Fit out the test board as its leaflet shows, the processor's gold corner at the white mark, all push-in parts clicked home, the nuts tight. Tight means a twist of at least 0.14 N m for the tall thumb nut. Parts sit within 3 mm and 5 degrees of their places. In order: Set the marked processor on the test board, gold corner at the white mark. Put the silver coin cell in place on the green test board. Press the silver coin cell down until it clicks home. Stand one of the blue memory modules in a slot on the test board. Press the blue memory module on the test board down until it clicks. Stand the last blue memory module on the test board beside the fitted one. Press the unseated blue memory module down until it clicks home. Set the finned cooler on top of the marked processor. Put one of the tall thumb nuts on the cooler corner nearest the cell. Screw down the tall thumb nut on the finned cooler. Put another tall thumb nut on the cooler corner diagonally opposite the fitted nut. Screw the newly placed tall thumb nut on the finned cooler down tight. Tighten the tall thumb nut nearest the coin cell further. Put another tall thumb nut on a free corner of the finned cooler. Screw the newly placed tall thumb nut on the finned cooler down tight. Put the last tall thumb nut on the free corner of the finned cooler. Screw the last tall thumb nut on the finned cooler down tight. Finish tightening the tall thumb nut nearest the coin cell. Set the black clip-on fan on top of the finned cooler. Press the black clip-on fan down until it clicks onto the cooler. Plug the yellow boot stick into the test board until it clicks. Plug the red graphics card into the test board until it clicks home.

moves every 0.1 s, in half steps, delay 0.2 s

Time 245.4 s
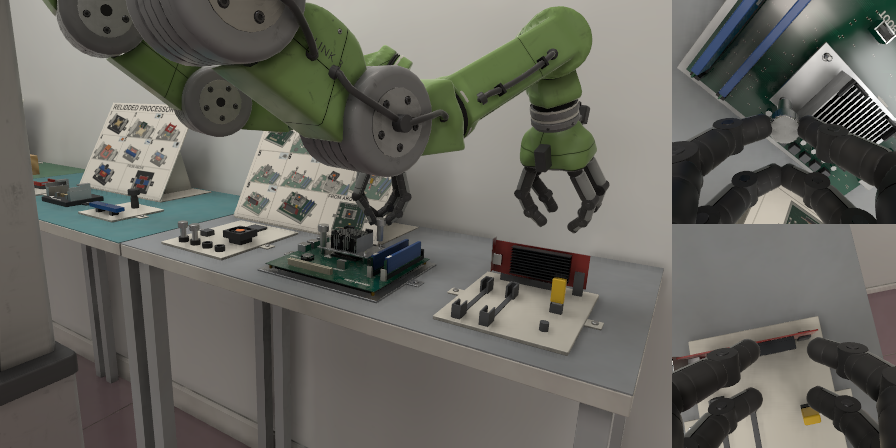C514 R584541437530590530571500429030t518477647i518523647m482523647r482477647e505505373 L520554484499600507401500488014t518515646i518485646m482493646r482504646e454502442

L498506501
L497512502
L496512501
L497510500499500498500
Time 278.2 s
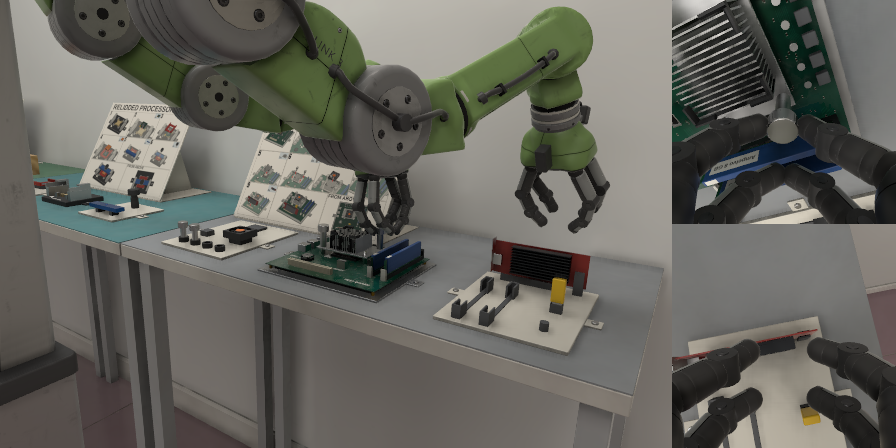C514 R584541437530590530571500429030t518477647i518523647m482523647r482477647e505504373 L523557477513598484579500561017t519515646i518482646m482494647r482508646e450503444

L503500510500392500500t500507501i500494501m500487501r500511501
L500498507500426500500m500487501
L498498504500466500500t500498501i500502501m500503501r500498501
L498498501500488500500i500504500m500505500r500496500
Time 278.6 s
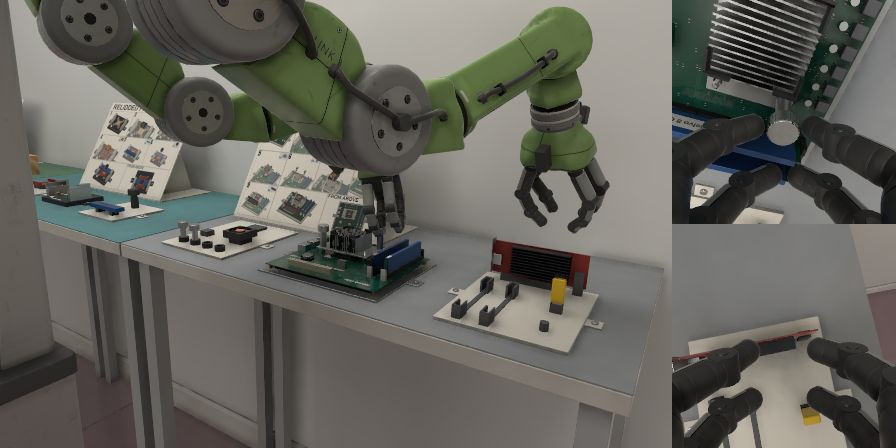C514 R584541437530590530571500429030t518477647i518523647m482523647r482477647e505504373 L525558480521598497514500599027t519521646i518477646m482486646r482515646e446507441

Lt500495500i500505500r500495500
Lt500494500i500505500m500507500r500495500
Lt500494500i500505500m500506500r500495500
Lt500495500i500505500m500506500r500495500
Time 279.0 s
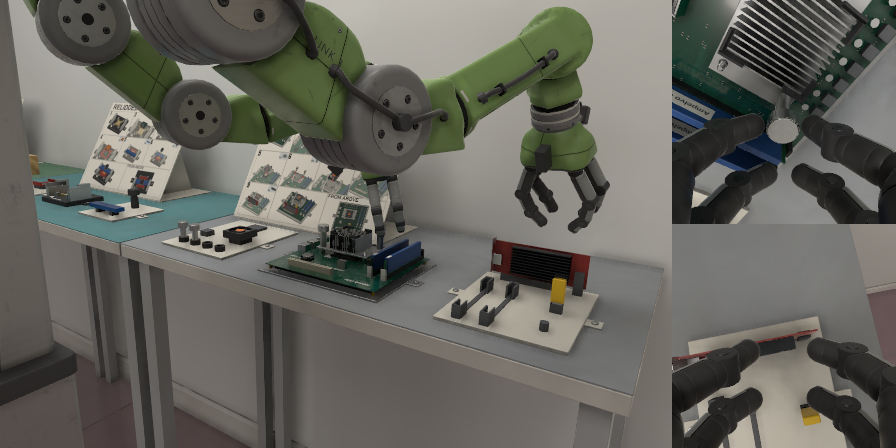C514 R584541437530591530571500429030t518477647i518523647m482523647r482477647e505504373 L525558480521598499505500600021t519517647i518481647m482489647r482513647e446507440

Lt500500499i500500499r500495500
Lt500497499i500503499m500503499r500498499
Lt500480490i500526487m500525485r500476486
Lt500465479i500546470m500543464r500458466
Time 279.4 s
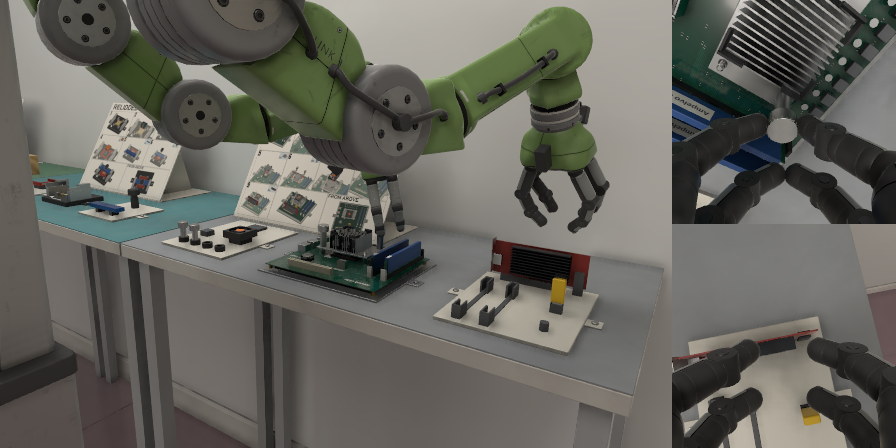C514 R584541437530590530571500429030t518477647i518523647m482523647r482477647e505504373 L525558480521598499505500600016t519515647i518482647m482494647r482508647e446507440

L496498498499506498500t500457467i500555452m500550446r500450449
L498498494500530500500t500458468i500554453m500549448r500451451
L497498490500556500500t499459469m500549449
L496496488500570500500i500554454r500452453
L494496487500574500500
